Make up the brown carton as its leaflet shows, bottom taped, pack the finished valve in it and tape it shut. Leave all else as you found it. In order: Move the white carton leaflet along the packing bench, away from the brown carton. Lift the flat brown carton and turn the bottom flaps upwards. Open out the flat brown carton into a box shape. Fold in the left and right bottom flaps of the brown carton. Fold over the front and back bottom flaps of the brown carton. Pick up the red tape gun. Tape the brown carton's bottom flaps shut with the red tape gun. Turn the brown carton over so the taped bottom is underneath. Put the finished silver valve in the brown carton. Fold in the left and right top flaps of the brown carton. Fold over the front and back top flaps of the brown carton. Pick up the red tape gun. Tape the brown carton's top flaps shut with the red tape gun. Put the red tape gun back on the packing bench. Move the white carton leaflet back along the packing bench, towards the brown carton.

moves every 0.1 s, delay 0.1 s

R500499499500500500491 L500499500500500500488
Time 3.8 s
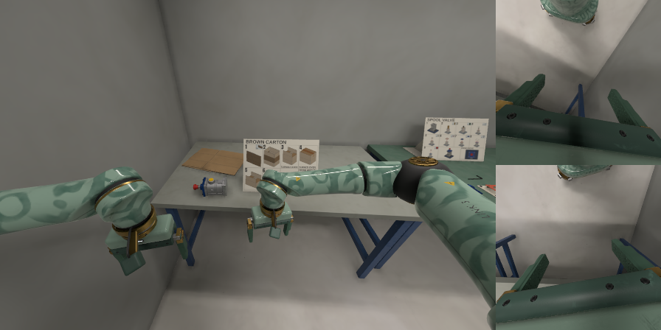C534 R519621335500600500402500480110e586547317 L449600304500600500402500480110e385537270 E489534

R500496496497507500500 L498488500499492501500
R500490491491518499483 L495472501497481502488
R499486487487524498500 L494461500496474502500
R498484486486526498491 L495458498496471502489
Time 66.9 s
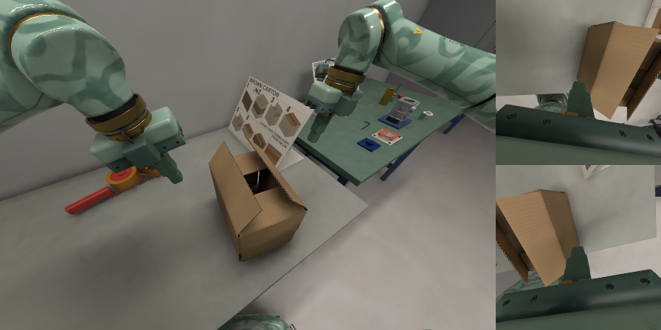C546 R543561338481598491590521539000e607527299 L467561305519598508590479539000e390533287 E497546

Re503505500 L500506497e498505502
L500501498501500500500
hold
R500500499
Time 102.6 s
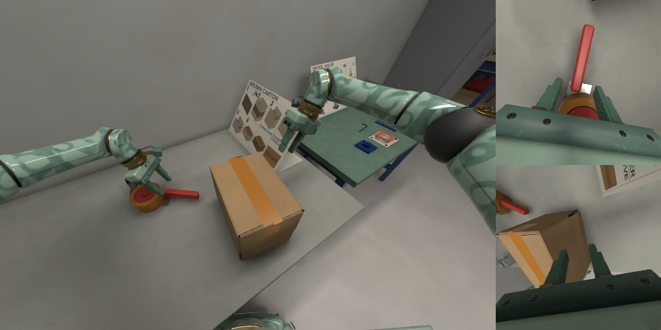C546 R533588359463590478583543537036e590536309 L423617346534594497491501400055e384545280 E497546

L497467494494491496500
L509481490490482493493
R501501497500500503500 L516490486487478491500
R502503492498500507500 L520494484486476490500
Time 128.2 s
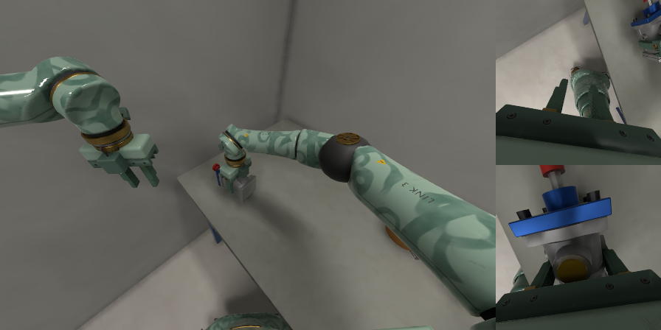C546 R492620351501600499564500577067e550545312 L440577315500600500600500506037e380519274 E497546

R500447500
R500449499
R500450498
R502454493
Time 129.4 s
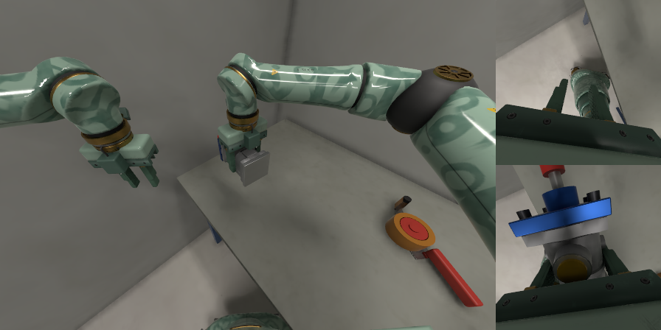C546 R501579332500600500585500553067e573523312 L440578315501600500600499506037e380519274 E497546

R516485465500516500500e522498496
R510488479500510500500e513497497
R504492492e505495498
Re501496499
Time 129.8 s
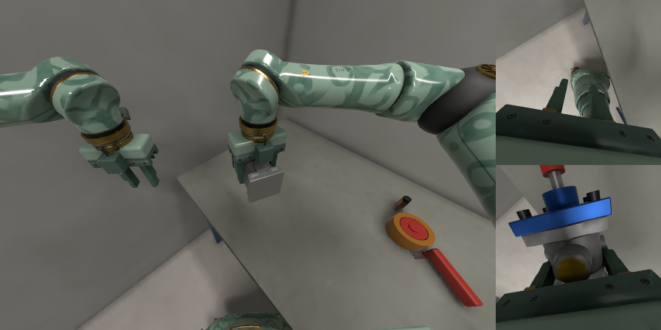C546 R507575320500600499593500536067e578523311 L440577315500600500600500506037e380519274 E497546

hold
hold
B499500494
B496499482
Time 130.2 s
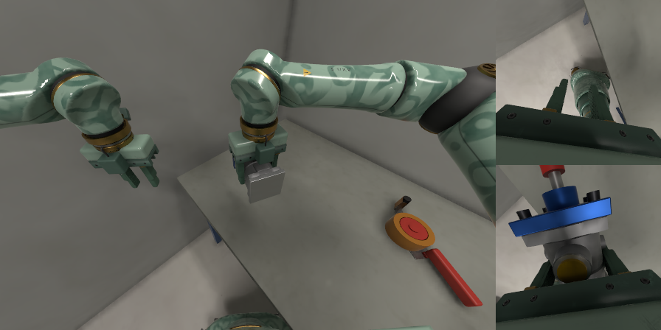C546 R507575320500600499593500536067e579523311 L440578315500600500600500506037e381519274 E497546

B494498470
B492497459
R501495499 B489497448
R500495499501500501500 B487496440
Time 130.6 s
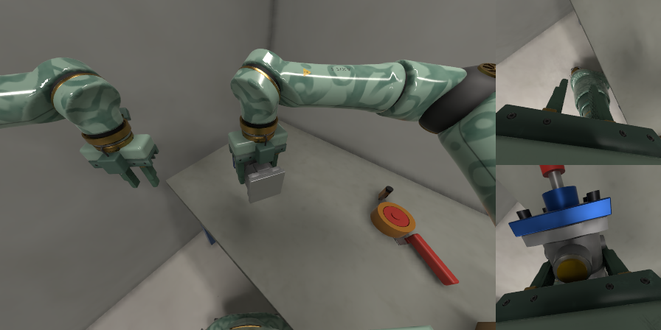C546 R507575320500600499593500536067e581523309 L440578315501600500600499506037e382519276 E497546

B486496433
B485496428
B484496425
B484496425
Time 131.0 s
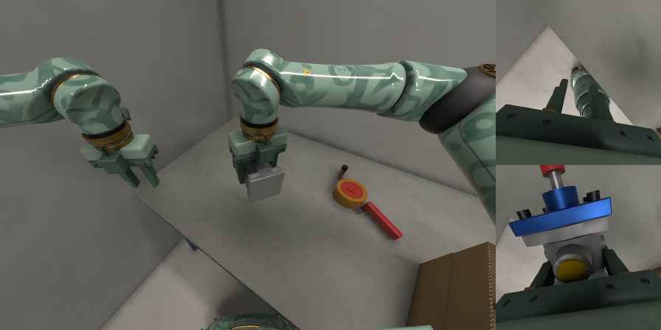C546 R507575320500600499593500536067e582523308 L440578315500600500600500506037e382519276 E497546

B485495426
B486496431
B487496437
B488496444
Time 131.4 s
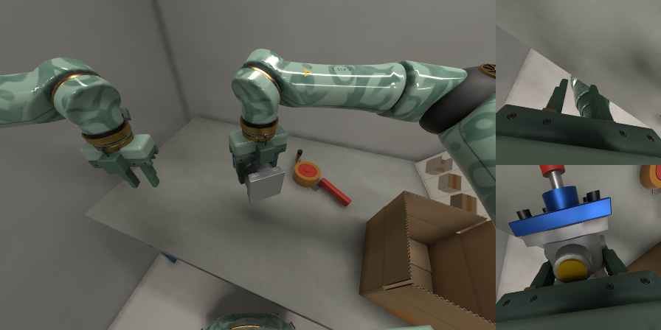C546 R507575320500600499593501536067e581523309 L440578315500600500600500506037e382519276 E497546

B490497454
B493498465
B495499477
B498499489
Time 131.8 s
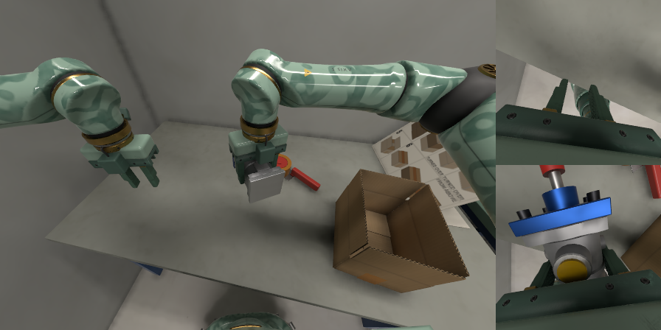C546 R507575320500600500593501536067e579523311 L440578315500600500600500506037e380519274 E497546

B500499492
R500495499501500500500 B502498486
B504496474
B506494462
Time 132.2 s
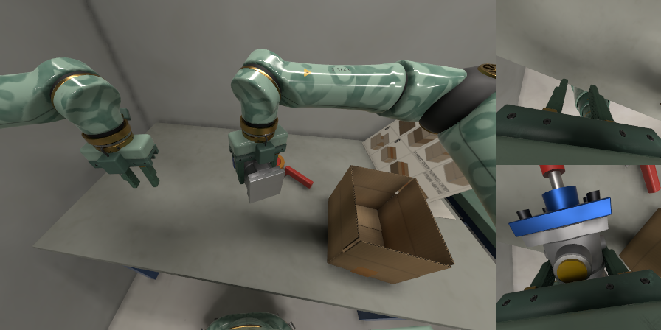C546 R507575320500600500593500536067e581523311 L440578316501600500600499506037e382519276 E497546

B507493451
B508492442
B509491434
B510490430
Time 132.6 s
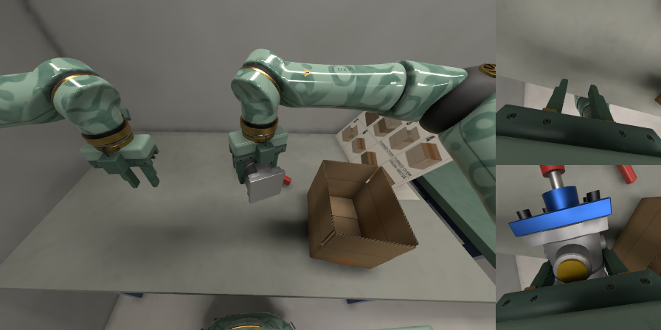C546 R507575320500600500593500536067e582523310 L440578315501600500600499506037e383519278 E497546

B510489425
B510488424
B511489425
B510490428
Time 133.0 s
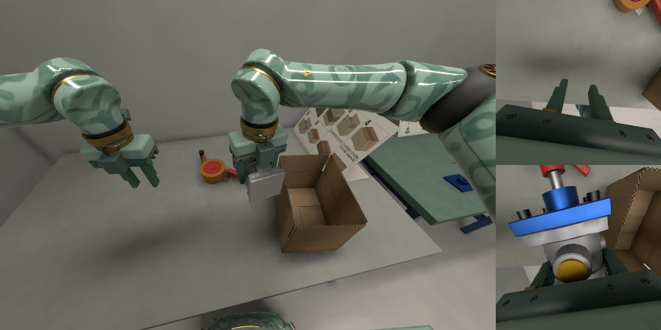C546 R507575320500600500593500536067e582523310 L440578315500600500600500506037e383519278 E497546

B509490434
R499495498 B508491440
B507492449
B506494459
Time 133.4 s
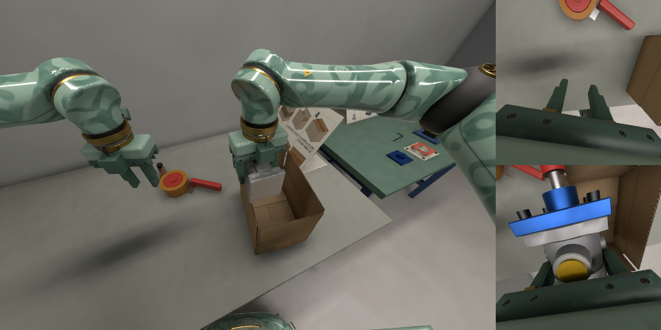C546 R507575320500600500593500536067e580523310 L440578315500600500600500506037e382519276 E497546

B504496471
B503498484
hold
hold
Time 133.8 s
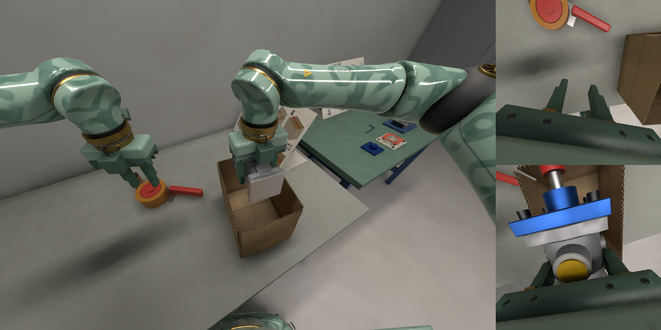C546 R507575320500600500593500536067e578523311 L440578315500600500600500506037e380519274 E497546

hold
hold
hold
hold
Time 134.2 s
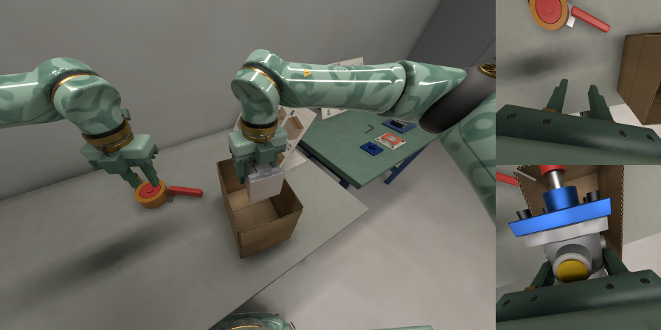C546 R507575320500600500593500536067e578523311 L440578315500600500600500506037e380519274 E497546

hold
R505514498501502500500 L503499496500508500507
R510533497501503500500 L506499494500516500515
R509541497 L508499493500519500500
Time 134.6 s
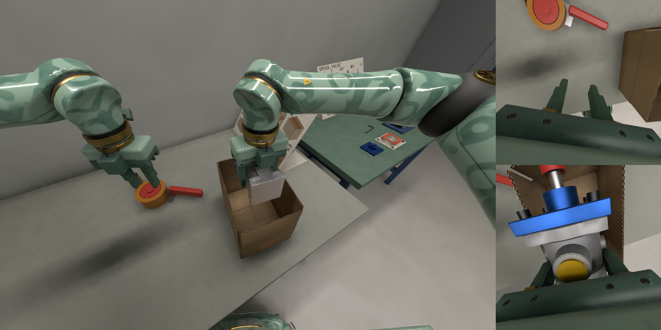C546 R509584320500600500594500534067e581528311 L441578314500600500600500494052e381519274 E497546

R503537498 L508499493500519500508
R500536498 L506499493500518500500
R499536498 L506499492500518500508
R500536499 L507499492500519500500
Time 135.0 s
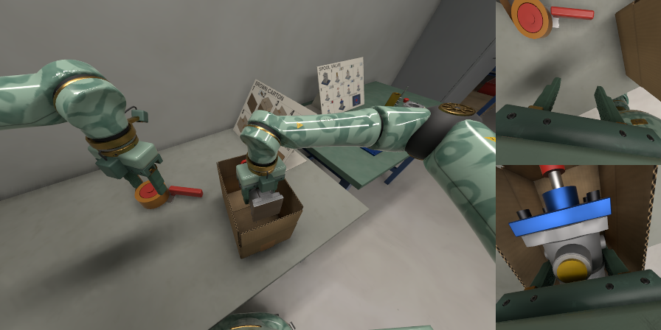C546 R510603320500600500594500534067e581539312 L444578312500600500594500466068e382518275 E497546

R501535499 L507499493500518500508
R500535499 L507499493500518500500
R499535498 L507499493500518500508
R500531498 L507499493500518499500
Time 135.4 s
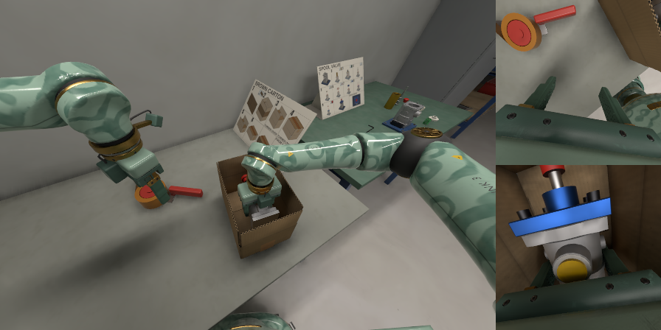C546 R510621320500600500594500534067e580550310 L447577309500600500580500441084e383516276 E497546

R500524499 L507499493500519499508
R500516499 L507499493501519500500
R500509499 L507499493501518500508
R500504499 L507499493500518500500
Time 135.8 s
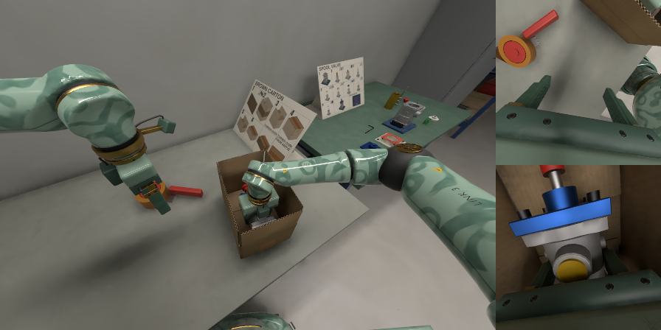C546 R510631320500600500594500534067e578556309 L451577307500600500560500420100e384516277 E497546

R499502499 L507499492499518500508
R500500499 L506499492500518500500
R500501499500500500514 L506499493500517500500
R500500499500500500509 L504499496500511500500
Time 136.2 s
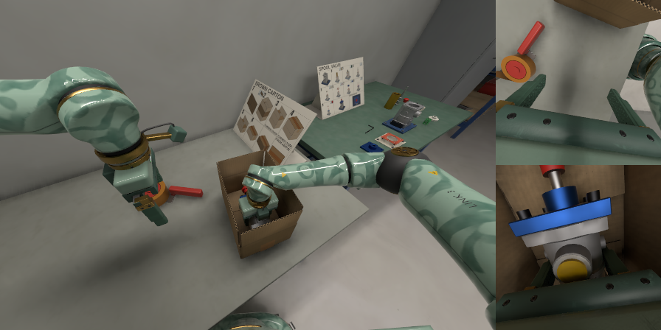C546 R509633320500600500594500534079e578558309 L453577304500600500536500407108e386515279 E497546

hold
L500500500
R500498499499500500524
R500488499
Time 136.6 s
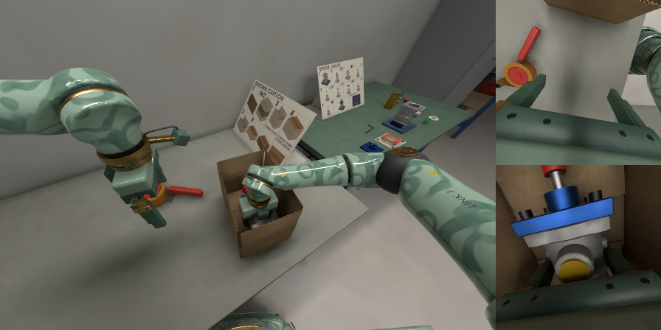C546 R509633320500600500594500534094e578557309 L454577304500600500533500406108e386514279 E497546

R500477500
R500464500
R500454499
R501450499
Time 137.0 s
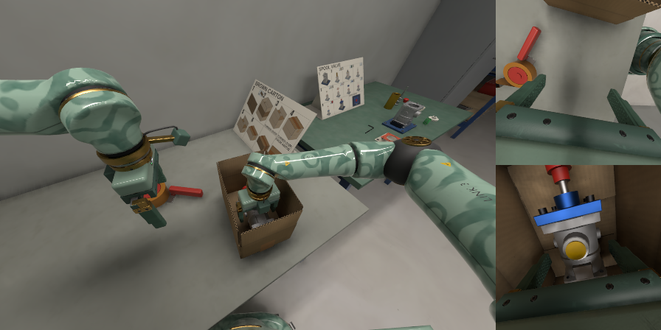C546 R509618320500600500594500534100e580549311 L454577304500600500533500406108e386514279 E497546

R500449500
R500449500
R500449500
R500450500
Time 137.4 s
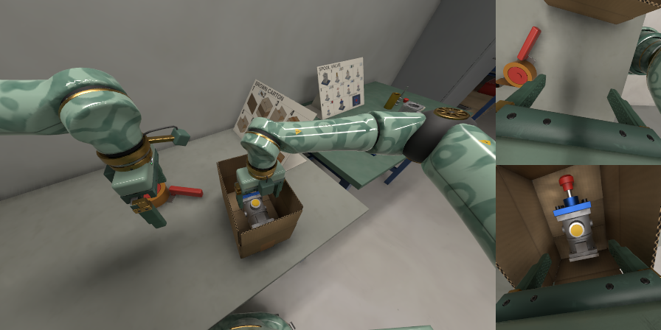C546 R510596320500600500594500534100e581535312 L454577304500600500533500406108e386515279 E497546

R500453500
R500471499
R500490499
hold
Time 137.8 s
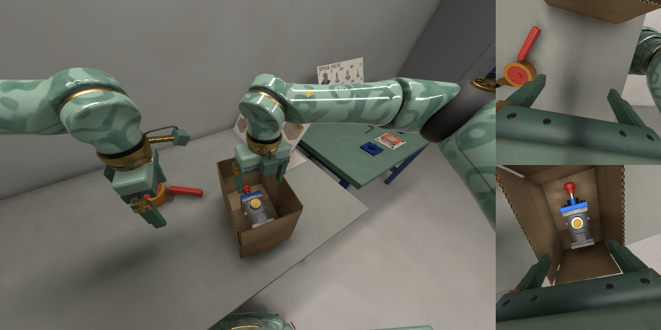C546 R510583320500600500594500534100e581527311 L454577304500600500533500406108e386515279 E497546

hold
hold
R496499519500500501478 L523502500e519495517
R491499538501500503460 L546504501
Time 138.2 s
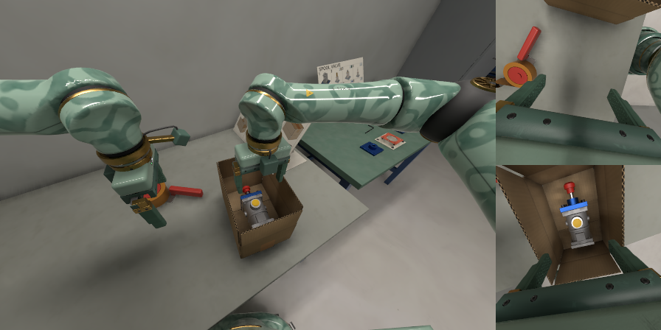C546 R509583324500600500594500534100e581527312 L458578304500600500533500406108e390514283 E497546

R491499546501501504460 L555505502
R491499546501501504463 L555504501
R489498544501500504500 L554504500
R489498544501500503463 L554504500
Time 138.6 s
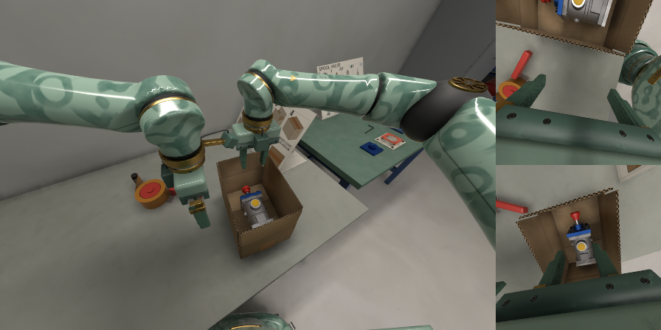C546 R504582343494600500594506533033e573528313 L481580305499600500533500406108e411514297 E497546

R490499545502500503500 L555504501
R491501543502500504489 L553506501
R493509533502500501500 L543513501
R494518523502500498500 L530521501
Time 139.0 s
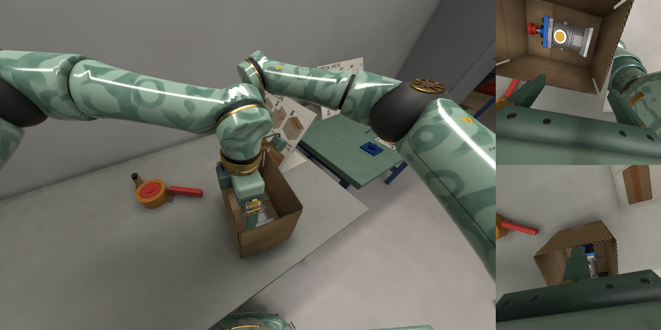C546 R500584361491600500594509533000e561529314 L503584305499600499533500406108e432516304 E497546

R496530511501500495500 L515531501
R499536501500500493500 L504536503
R504529490497500493500 L498528507
R507517481493500495500 L496514511
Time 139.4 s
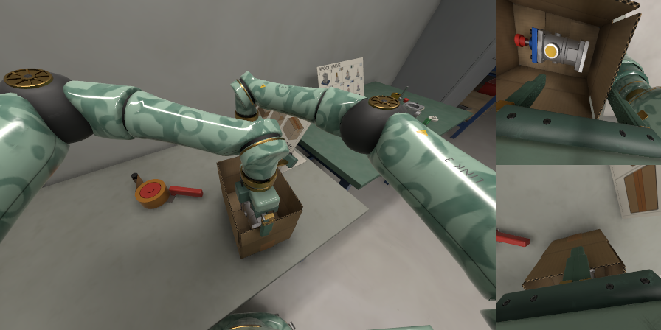C546 R500597362500600498594501533000e553535313 L507597307500600499533499406108e437525306 E497546

R509512475490500496500 L495506515
R509511474488500495500 L494503517
R507516477487500495500 L493505519
R505521482487500496500 L493508520
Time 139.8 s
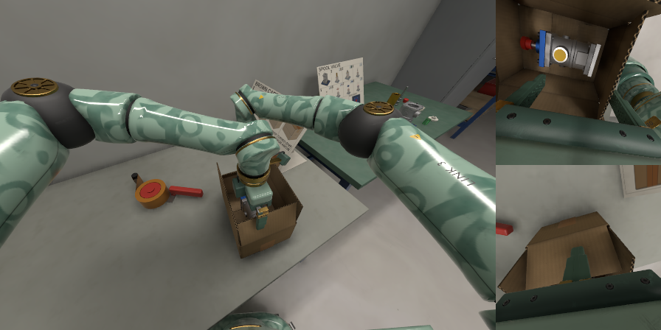C546 R504603352506598482594500533000e553538314 L504600314500600499533499406109e434526306 E497546

R503521487488500496500 L493513521
R502517492491500497500 L494518520
R500510496494500498500 L495523515
L496524511
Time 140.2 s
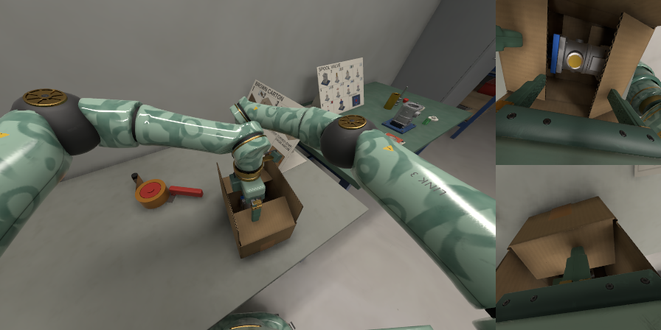C546 R505609349511594469594500533000e545543312 L502607321500600499533499406108e434531307 E497546

R499503498 L498516507
hold
R500500500499500500500
hold
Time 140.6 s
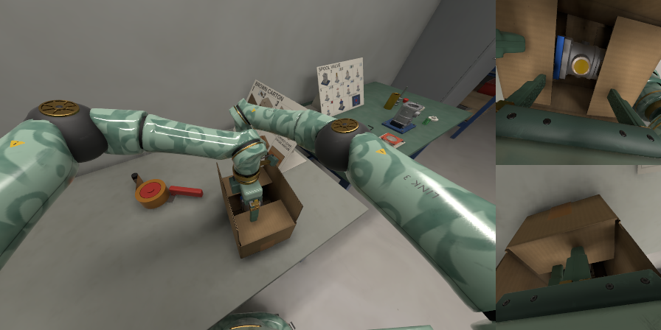C546 R505610349511594468594500533000e543543311 L501611323500600499533499406108e434533307 E497546

hold
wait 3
R499501500
hold
hold
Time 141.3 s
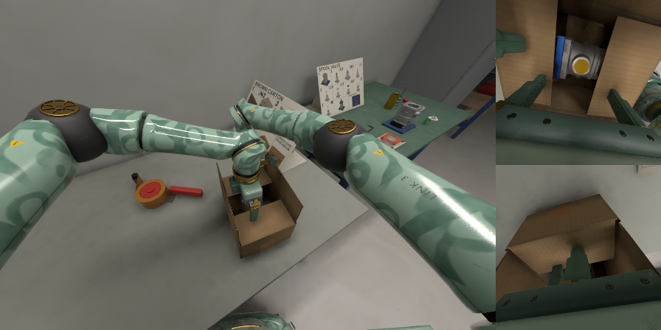C546 R505610349511594468594500533000e543543311 L501611323500600499533499406108e434533307 E497546

R498478506503500505500
R497455512506500509500
R498444514507501511500
R500447512507501511500e528476504
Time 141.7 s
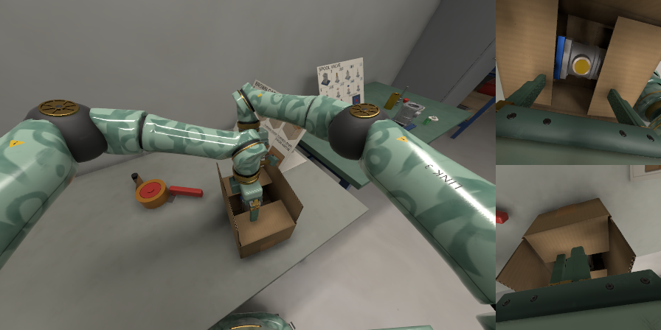C546 R504594353501597475594508533000e552534313 L501611323500600500533499406108e434533307 E497546

R514462513505501508500
R531478515502501504500
R544491516500500502500
R547500515
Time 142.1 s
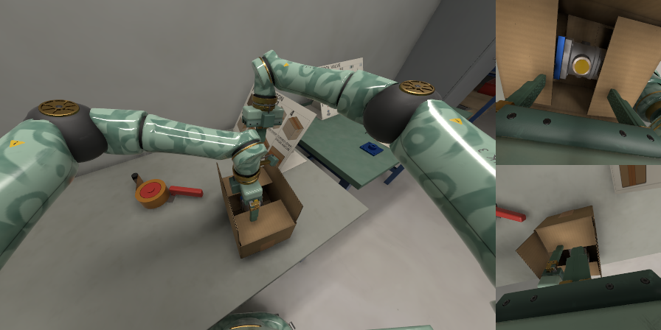C546 R516583359493598479593514533000e565529314 L501611323500600500533500406108e434533307 E497546

R534515509
R516527502
R499529496
R489524494
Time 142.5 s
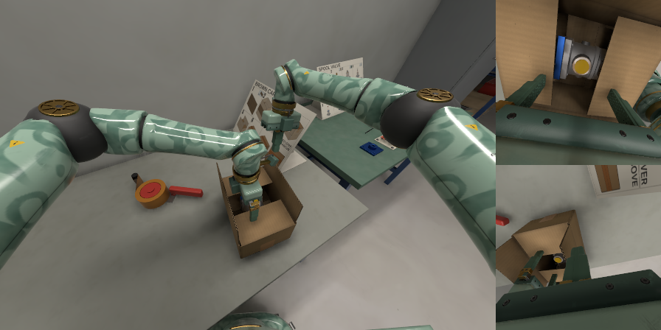C546 R524592361493597479593514533000e570534314 L501611323500600500533500406108e434533307 E497546

R480515492
R475507491
R474507491
R473512490
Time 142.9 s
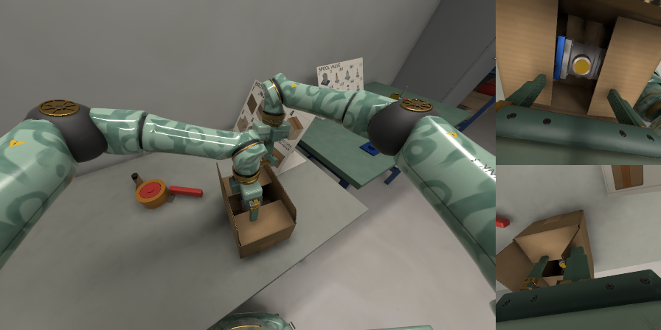C546 R515597358493598479593514533000e565537314 L501611323500600500533500406108e434533307 E497546

R476518490
R479522492
R485525493
R489525495 L500498499501500500489
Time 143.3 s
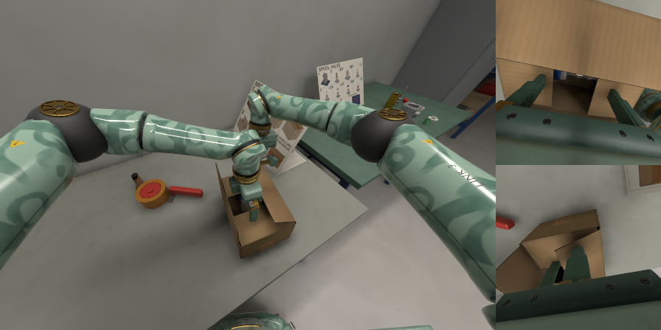C546 R507605355493598479594514533000e560542314 L501611323500600499533499406108e434533307 E497546

R494517496 L501484495
R497507497 L502468491500500500475
L502456487
R498502498 L502451485500500500486
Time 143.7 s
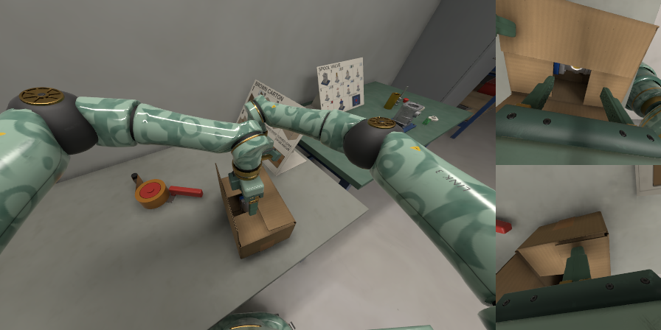C546 R506609354493598480593513533000e559544314 L502599320500600500533500406081e433526306 E497546

L496454485
L487462485500500499489
L470478485501500496500
L456494485501500495494
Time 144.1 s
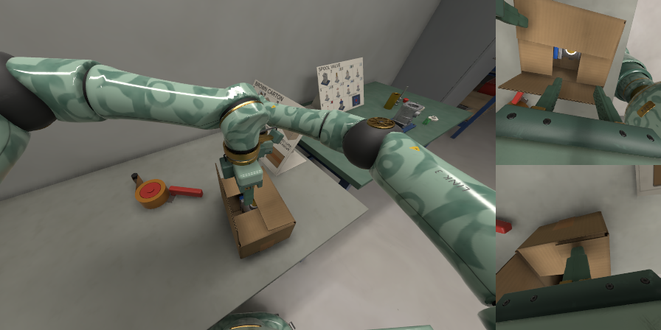C546 R505609354493598480593514533000e558544314 L496583313503600502533501406056e423516302 E497546

L458508487501500496500
L469517491500500497500
L486527497
L501532503500500500500
